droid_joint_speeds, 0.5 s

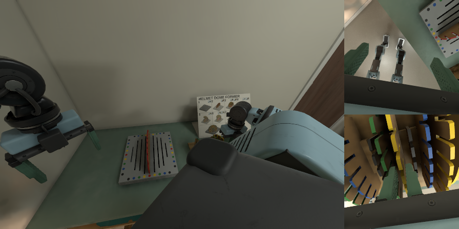R joints -51 51 67 123 76 -94 35, 169 -577 148, 0 0 -100, -63 -78 0, 16. L joints 115 6 -78 86 -81 104 -98, 431 -31 358, 0 0 -100, 0 -100 0, 110. Torso joints 483. Base. Head -49 34. Camera 116 -66 623, 54 -62 -56, -75 -66 0

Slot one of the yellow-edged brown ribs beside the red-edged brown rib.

[0.13, -0.05, -0.10, -0.01, -0.08, -0.04, -0.03, 0.86, 0.01, 0.00, 0.00, 0.00, 0.00, 0.00, 0.00, 0.00, -0.001, 0.000, 0.000, 0.000, 0.00, 0.00]
